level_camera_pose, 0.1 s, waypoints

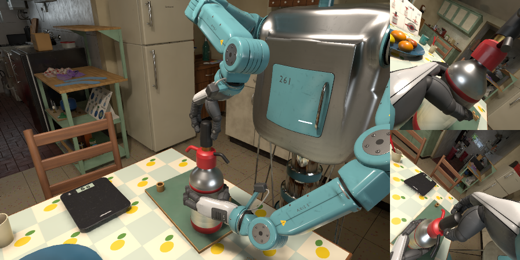R 24 277 584, 1 100 1, -59 0 81, 41, tips 15 19 124, 23 74 125, 7 75 125. L 21 461 589, -13 17 98, 99 0 13, 88, tips 15 6 124, 21 -98 125, 4 -97 126. Base. Camera 594, -1 42 91, 100 2 0
R506569396501600501441500581041t500500500i500500500m500500500 L505615397487517598599500513088t500500500i500500500m500500500 B500500500

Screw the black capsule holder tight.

R506569396500600500409500542041t500499500 L505615397487517598599500513074t501465501i499527502m500514500
